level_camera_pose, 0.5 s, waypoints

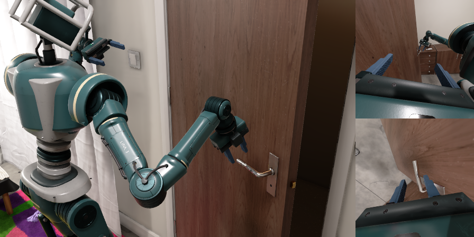R 175 592 1010, 35 90 28, 79 -44 43, 46. L -276 362 1429, 80 10 -60, -59 34 -73, 110. Camera 1666, -1 41 91, 100 3 0
R544648502535590528579456543046 L431590607580510440441534427110

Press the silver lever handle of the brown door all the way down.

R548657506535590528579456543046
